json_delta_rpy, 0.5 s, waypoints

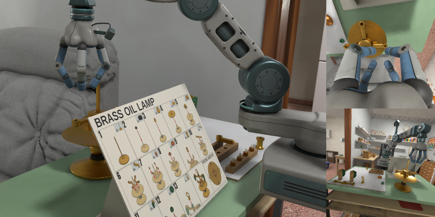R 619 291 270, 1 1 -100, 73 68 2, 39, tips 0 -29 157, 29 0 158, 0 29 158, -29 0 157. Base. Camera -136 1074 498, 52 -81 -26, -84 -55 4

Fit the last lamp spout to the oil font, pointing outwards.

{"arm": {"position": {"x": -28.5, "y": -52.4, "z": 56.1}, "rotation": {"roll": -0.2, "pitch": 0.0, "yaw": 0.0}, "thumb": {"thumb_x": 0.0, "thumb_y": -0.4, "thumb_z": 0.0}, "index": {"index_x": -0.1, "index_y": 0.0, "index_z": 0.0}, "middle": {"middle_x": 0.0, "middle_y": -0.1, "middle_z": 0.0}, "ring": {"ring_x": -0.7, "ring_y": 0.0, "ring_z": 0.0}}}
